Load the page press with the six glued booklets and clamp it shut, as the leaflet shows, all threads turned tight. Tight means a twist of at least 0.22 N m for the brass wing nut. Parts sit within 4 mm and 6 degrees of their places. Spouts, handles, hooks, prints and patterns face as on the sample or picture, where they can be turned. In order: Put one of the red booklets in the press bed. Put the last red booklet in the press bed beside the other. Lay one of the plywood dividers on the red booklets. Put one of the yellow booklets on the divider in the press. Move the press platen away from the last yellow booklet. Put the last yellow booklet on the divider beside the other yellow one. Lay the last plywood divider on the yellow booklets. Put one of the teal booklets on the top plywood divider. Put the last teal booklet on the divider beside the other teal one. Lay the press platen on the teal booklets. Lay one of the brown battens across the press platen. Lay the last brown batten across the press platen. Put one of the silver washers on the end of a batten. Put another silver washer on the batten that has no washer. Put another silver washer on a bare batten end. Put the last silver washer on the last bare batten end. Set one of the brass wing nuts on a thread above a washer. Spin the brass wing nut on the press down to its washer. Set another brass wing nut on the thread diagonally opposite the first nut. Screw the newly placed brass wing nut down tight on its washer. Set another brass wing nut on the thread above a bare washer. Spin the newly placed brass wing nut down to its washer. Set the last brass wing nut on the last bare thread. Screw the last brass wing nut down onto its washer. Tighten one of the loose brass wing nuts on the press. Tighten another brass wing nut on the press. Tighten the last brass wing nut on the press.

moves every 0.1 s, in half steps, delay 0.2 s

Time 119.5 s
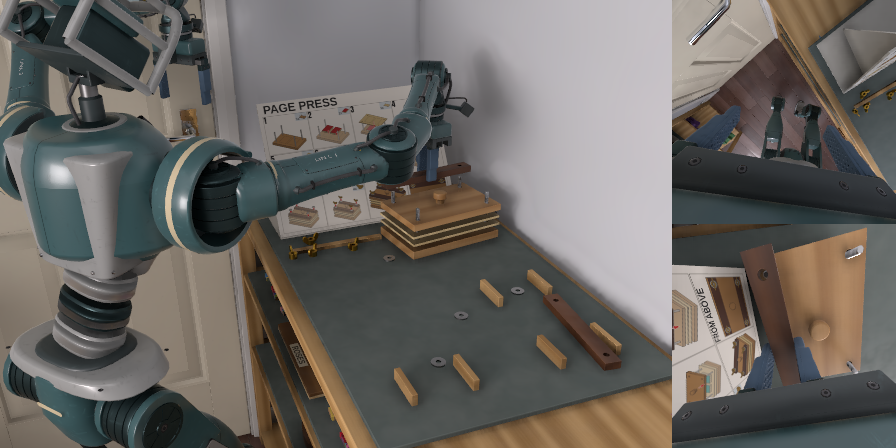C526 R546648610499600499544499410027e524608540 L419606627500600499585499447110e345563626

R500502500
R500504500500500498500
R502506500
R502508500e500498498
R502510500498502500500e498496498
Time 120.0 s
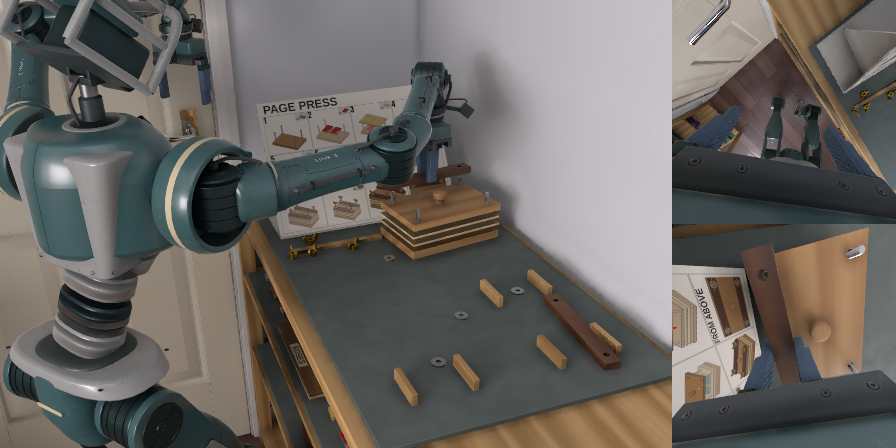C526 R546649610500600499545499410027e524609540 L419606627500600499585499447110e345563626

R502510500
R500510502
R500512500
R500510500
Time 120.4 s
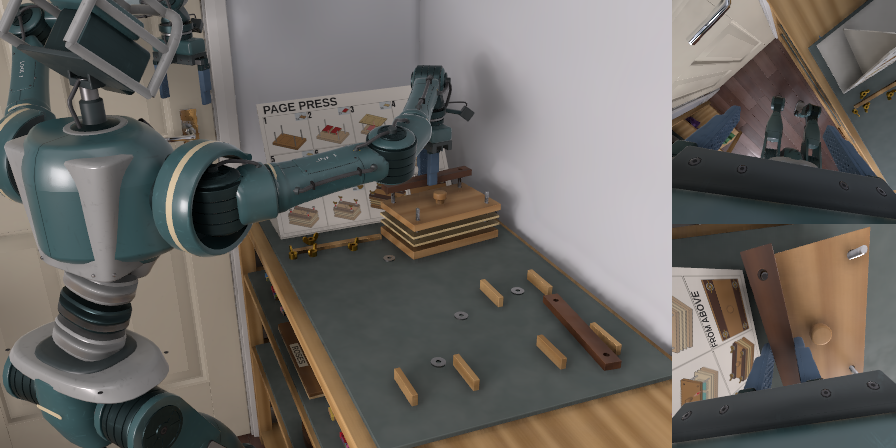C526 R547651610500600498544498410027e523609540 L419606627500600499585499447110e345564626

R500510500
R500508500
R500508500
R500510500
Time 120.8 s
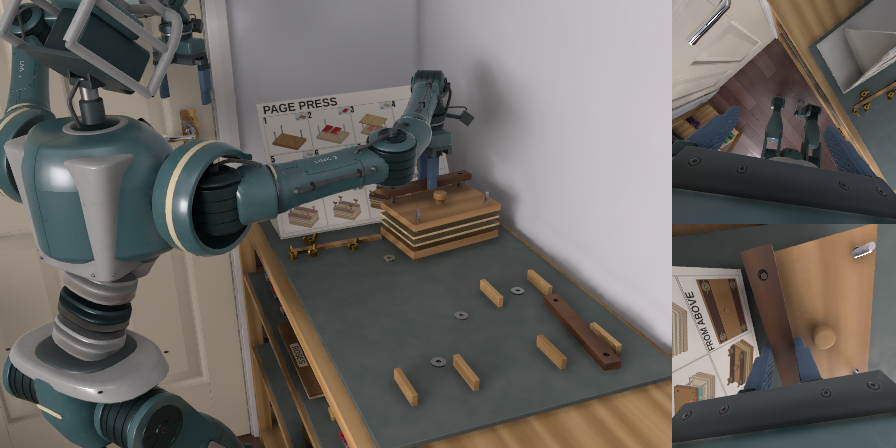C526 R547654610500600498544498410027e524610540 L419606627500600499585499447110e345564626

R500512500
R500510500
R500508500
R500506500
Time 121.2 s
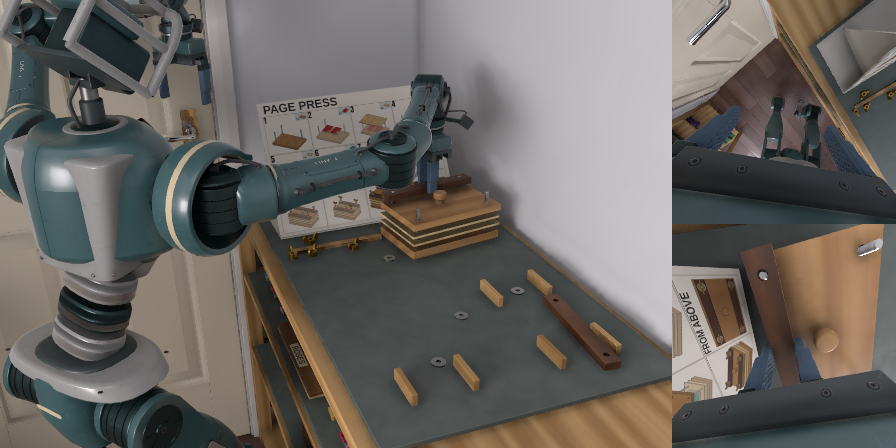C526 R547656610500600498544498410027e524611540 L419606627500600499585499447110e345564626

R500506500
R500504500500500498510
R500502500500500498509
R500500500500500500500
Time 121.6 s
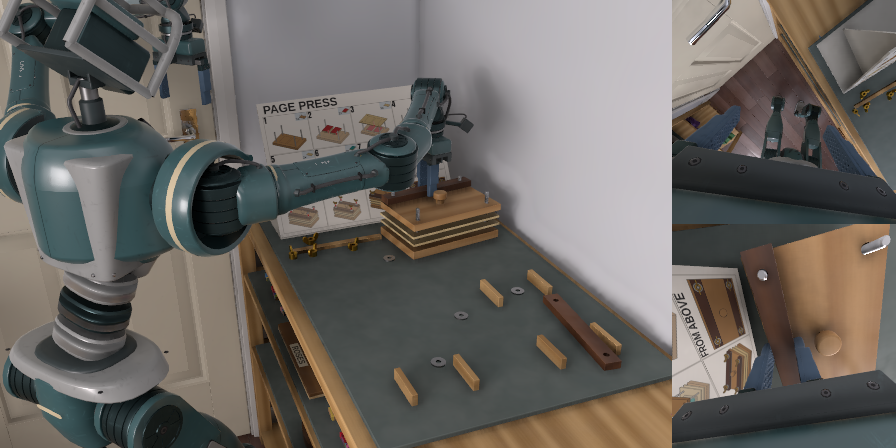C526 R547657610500600498544498410032e524612540 L419606627500600499585499447110e345564626

hold
hold
hold
R498484498
